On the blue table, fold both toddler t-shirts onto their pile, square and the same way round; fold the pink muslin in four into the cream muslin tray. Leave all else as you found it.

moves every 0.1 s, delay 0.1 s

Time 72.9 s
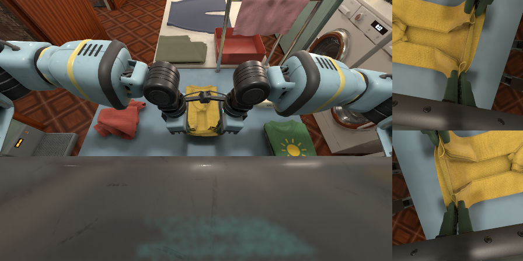C563 R521605306482598500500500600005e607551295 L492605307518598500500500400003e407537301 E500563

R500483513 L500483514
R500484513 L500484514
R499487511 L500488510
R500491508 L500491507
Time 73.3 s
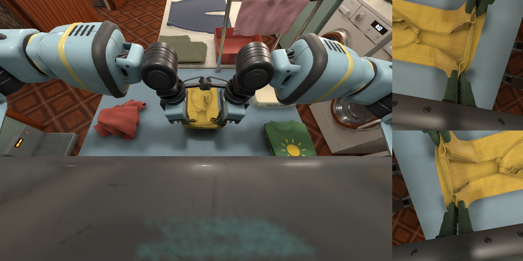C563 R521598312482598500500500600005e605547296 L492598312518598500500500400003e407534301 E500563

R500496504 L500495504
hold
R500500500
hold
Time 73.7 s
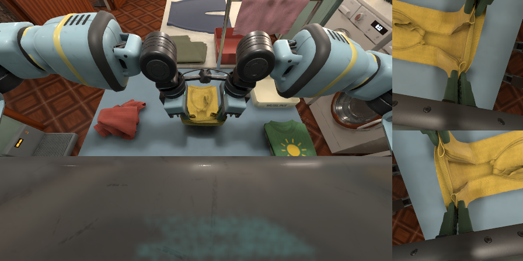C563 R521596313482598500500500600005e605547296 L492596314518598500500500400003e407534301 E500563

L500500500 B501500500
B510500500
B524500500
B536500500
B538500500
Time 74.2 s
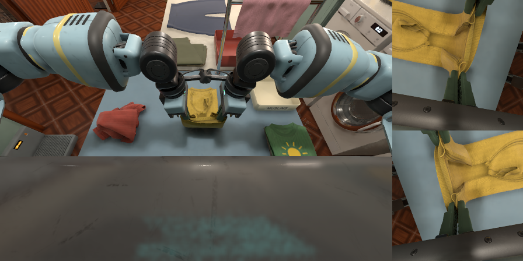C563 R521596313482598500500500600005e605547297 L492596314518598501500501400003e407534302 E500563

B528500500
hold
hold
hold
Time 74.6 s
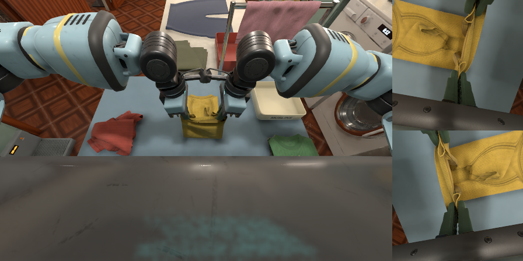C563 R521596313482598500500500600005e605547296 L492596314518598500500500400003e407534301 E500563

hold
hold
hold
hold
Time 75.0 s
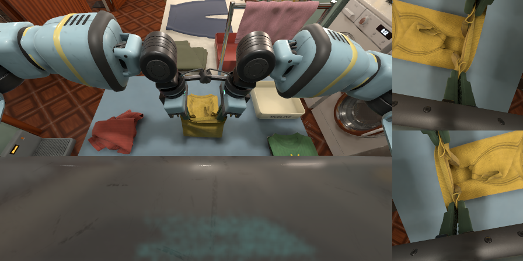C563 R521596313482598500500500600005e605547296 L492596313518598500500500400003e407534300 E500563

R500500505 L500500505
R500500514499500500500 L500500514499500500500
R500501522497500500500 L501501522497500500500
R500501526497500500500 L501502527497500500500
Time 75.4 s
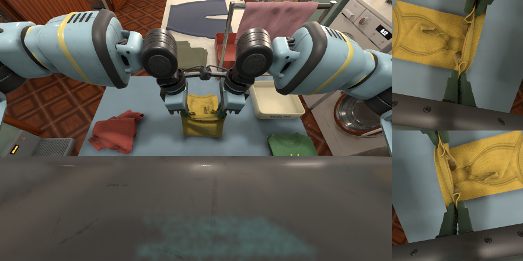C563 R521596319483598498500502600005e604547297 L492596319518598498500498400003e408535301 E500563

R500502528497500500500 L500502529497499500500
R500502528497500500500 L500502528497499500500
R500503526497500500500 L500503527497500500500
R500504526497500500500 L501504527497500501500
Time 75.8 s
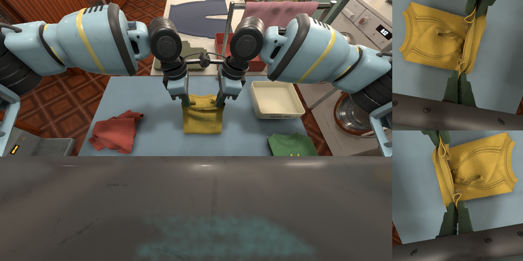C563 R521597330483598493500507600005e599548299 L492597331518598493501493400003e412537303 E500563

R500506526497500500500 L501506526497500501500e516503505
R500509525497500500500e484500506 L500509526497500500500e515504505
R500512524497500500500 L499512525497500500500
R499514524497500500500 L500516524497500500500
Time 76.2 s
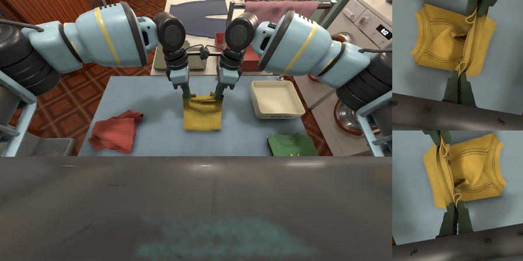C563 R521601341483598488499512599005e592549302 L492601342517598488500488401003e420540305 E500563

R499519523496500500500 L500519523497500500500
R500520522497500500500 L500520523497500500500
R500520520497500500500 L500520521496499500500
R499521518496500500500 L501520518496499500500
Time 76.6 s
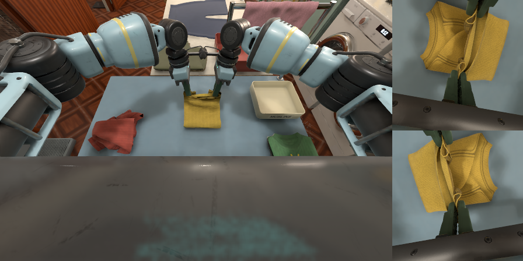C563 R521609351483597483499518598005e583552304 L492609351518597483501482402003e429546306 E500563

R499522517496500500500 L501522516496500500500
R499522515497500500500 L500523515497500501500
R500519511497500500500 L499520512497500501500
R500514507 L499515508
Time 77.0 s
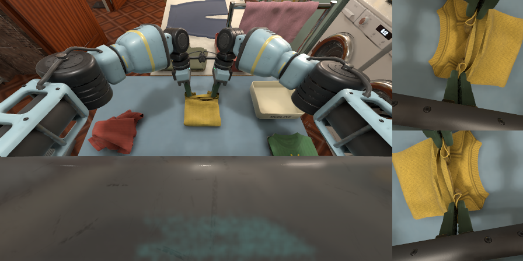C563 R521617356483596477499523597005e574556305 L492617357518596478501477403003e439551306 E500563

R500507504 L500508503499500500500
hold
hold
hold
hold
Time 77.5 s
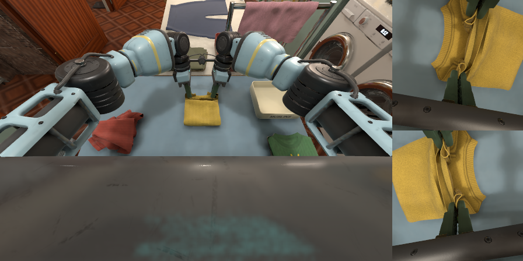C563 R521620358483596477499524597005e569557305 L492620358518596476501476403003e445554305 E500563

hold
R500500500499500500500
hold
hold
hold
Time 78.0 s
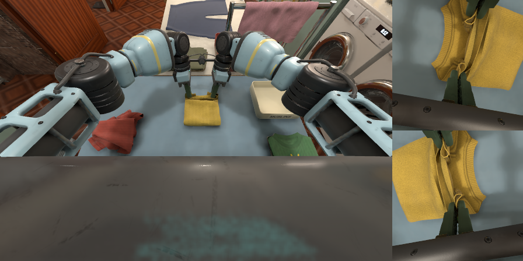C563 R521620358483595476499524597005e568557305 L492620358518596476501476403003e445554305 E500563

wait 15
R500503500502500500500 L500502501502500500500
R500505501504500500505 L500504501504500500510
R500504502505500500500 L500503501504500500506
R499501503505500500509 L500501503504500500508
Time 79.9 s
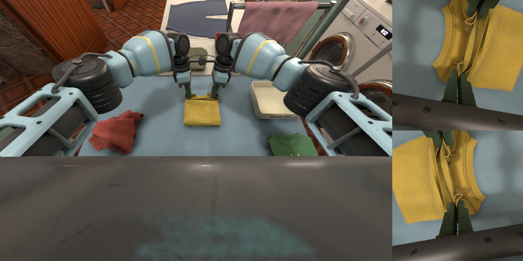C563 R521621358483596479499522598010e570558305 L492621359517596479501479402010e443554305 E500563

R500499504505500500500 L500499505505500500500
R500499506505500500500 L500499507506500500500
R500500510507500500500 L500499509507500500500e493494501
R500501513509500500500e507496500 L500500512509500499500e492494501
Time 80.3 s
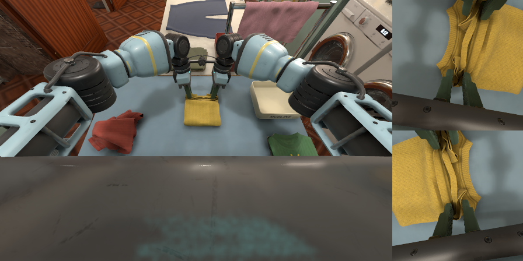C563 R521621360483597486499514599019e573558305 L492621360517598486501486401018e440553306 E500563

R500500515511500500500 L500500515511500499500
R500500516511500500500 L500500517511500500500
R500501515511500500500 L501501514511500500500
R500500512511501501500 L501500512511500500500
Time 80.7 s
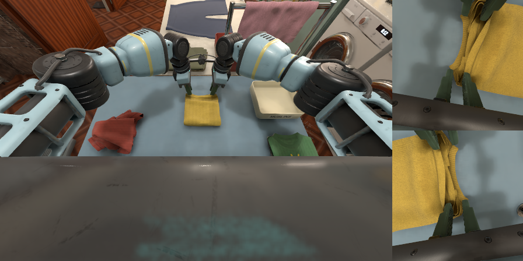C563 R521621366483599500499499600019e576556305 L491621367517598501501501400018e437551306 E500563

R500496508509500501500 L499496508508500500500
R500491505506500500500 L500491505506500500500
R500486504505500500500 L500486503505500500500
R500484502504500500500 L500484502504500500500
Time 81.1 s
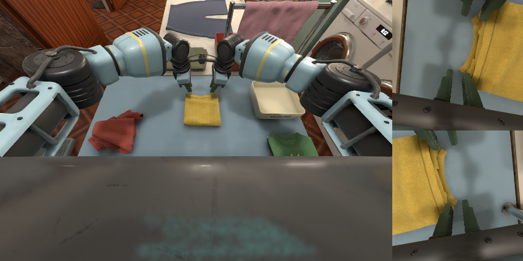C563 R521619370482597514499486599019e580555304 L492619370517598514501514401018e432549306 E500563

R500484498503500500500 L499484498504500500500
R500485493503500500500 L500485493
R501486487503500500500 L499485488502500500500e485486499
R501487484502500500500 L501487484502500500500e484486498
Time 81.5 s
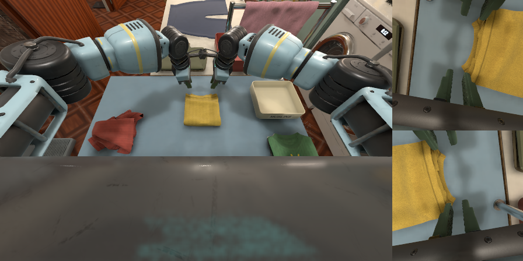C563 R521612368482597519499480598019e586552303 L491612369517597519501519402018e427544306 E500563

R500492489 L500491488e489491499
Le496497499
hold
R500500501
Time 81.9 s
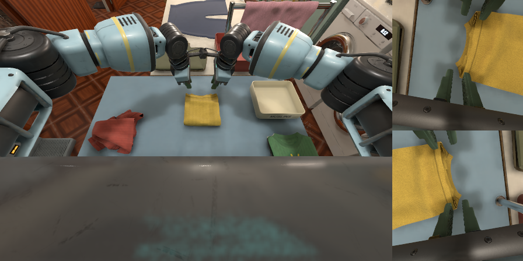C563 R521609365482596520499479598019e588551303 L491609365517596521501521402018e424541306 E500563

hold
hold
R499498494500500499500 L494496497500498500500
R499497487499500499506e506494499 L486491492499496500500
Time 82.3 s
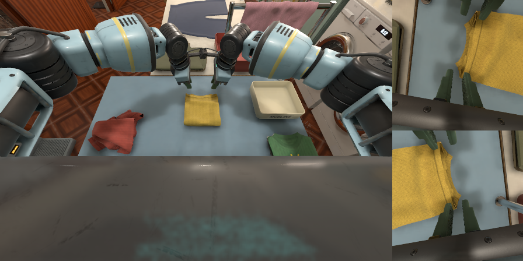C563 R521609365482596520499479598019e588551303 L491609365517596521501521402018e424542306 E500563

R498496480499500498500 L477486486497493501500
R497496475499501498508 L471483482496491502503
R496497473498501498500 L469482481496491502500
R497497474498500498504 L469483480496491502500
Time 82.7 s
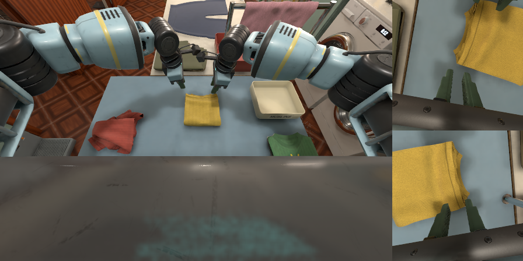C563 R520608357485597519499480598029e591549302 L483604360514597519510518402021e415537304 E500563

R496498475498500497500 L470484480496491502500e473486489
R495499476498500497505 L470485480496491502503e474485488
R495499478498500498500 L470486479496491502500e475486487
R495499479498501498503 L470486479496490501500
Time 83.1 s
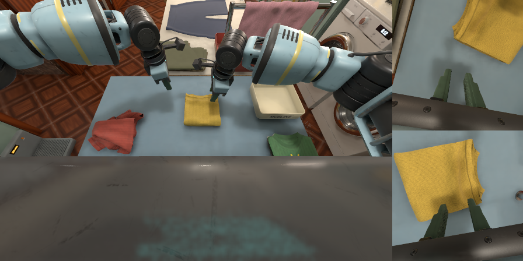C563 R518607345488598516499483599038e593548302 L468596350508599515524513404024e400530297 E500563

R494499480498501497500 L471487479496489501500
R493501481498500497503 L471490479496489502500
R492502482499500498500 L471491479496488502500
R492504481500500498500 L472491478496486501503
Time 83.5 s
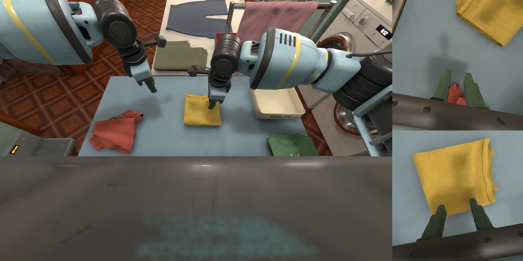C563 R516607337492599514499486599044e592548302 L457591342505599511537509408024e392528292 E500563

R491506481500500497500e492499503 L472492477496485500500
R490507482500501497505 L472492477496485501503
R490508484500501498500 L472493477496484501500e480494480
R491509486500500498503 L473493478496484501500
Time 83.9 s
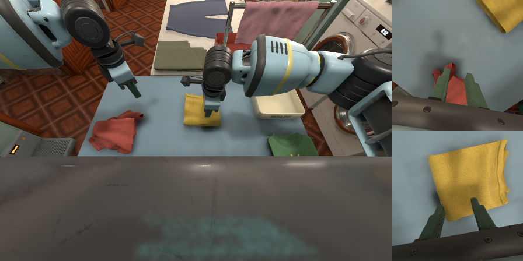C563 R511609328496599514500486599049e588549303 L444587330502600506559504419028e380526282 E500563

R492510488500500497500 L473493478496485501500
R494511491 L473494478496485500500
R497510495 L472494478497485500500
R499510497500500499500 L473494479498485500500
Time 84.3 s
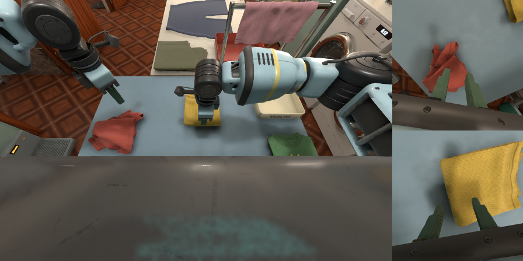C563 R508614324499599514499486599052e584551304 L432584321501600501576500435028e371526271 E500563

R500512498 L474494479499485501500
R500512499 L475495480500485501500
R500510499 L480497484500487500500
R500508500 L485497489500491500500
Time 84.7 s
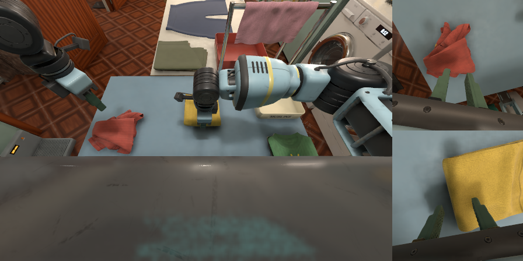C563 R508618323500599514499486599052e583554304 L422582312500600500588500453028e364528260 E500563

L492499494
L498500499500499500500
hold
R500500500
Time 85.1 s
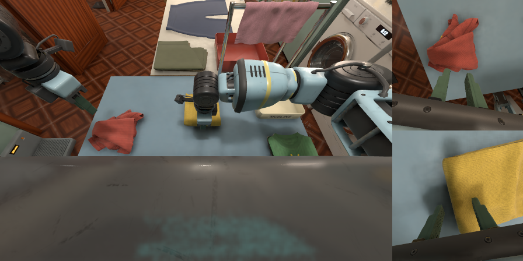C563 R508620323500599514499486599052e583554304 L419582310500600501591500458028e363529257 E500563

L500500500
R500502502
R499503504
R499505505
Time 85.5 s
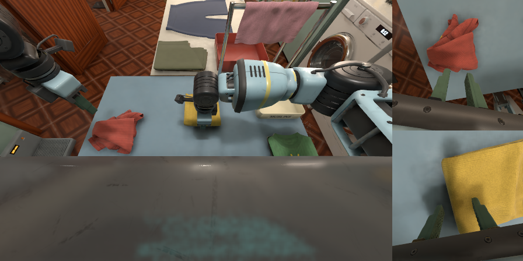C563 R508621324500599514499486599052e583554304 L419582310500600500591500458028e363529258 E500563

R498507505
R499509503
R500510501
R500510500
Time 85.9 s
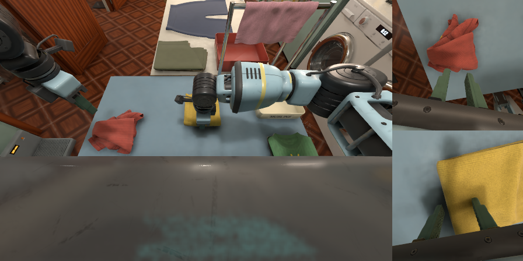C563 R508624325500599514499486599052e582557303 L419582310500600500591500458028e363529257 E500563

R500510500
R500508500
R500507500
hold
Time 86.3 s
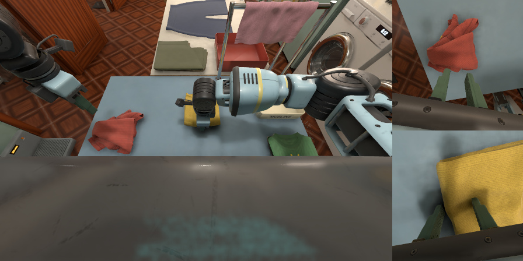C563 R508627325500599514499486599052e582558303 L419582310500600500591500458028e363529258 E500563

hold
R500501501 L500500500
R500501502499500500494
R500501503
R500501503500500500491
